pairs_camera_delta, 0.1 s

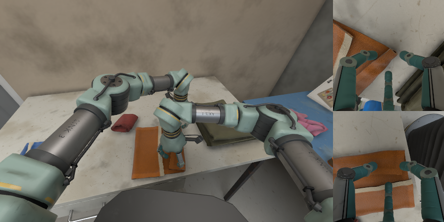R 35 182 569, 11 75 66, -60 58 -55, 53, tips 0 -35 147, 30 17 147, -30 17 146. L 61 55 715, 0 74 67, 38 -62 68, 53, tips 0 35 147, 30 -17 147, -30 -17 147. Base. Head 6 42. Camera 1345, 0 -74 -67

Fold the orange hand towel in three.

R: position x=+0 y=+10 z=+9 rotation rx=+0.1 ry=+0.0 rz=+0.0 grip=+1 thumb thumb_x=+0 thumb_y=+0 thumb_z=+0 index index_x=+1 index_y=+0 index_z=+0 middle middle_x=-1 middle_y=+1 middle_z=+1 | L: position x=+1 y=+9 z=+9 rotation rx=+0.0 ry=-0.3 rz=+0.1 grip=-1 thumb thumb_x=+0 thumb_y=+0 thumb_z=+0 index index_x=+0 index_y=+0 index_z=+0 middle middle_x=+0 middle_y=+0 middle_z=+0 | base forward=+0 left=+0 turn_left=+0.0
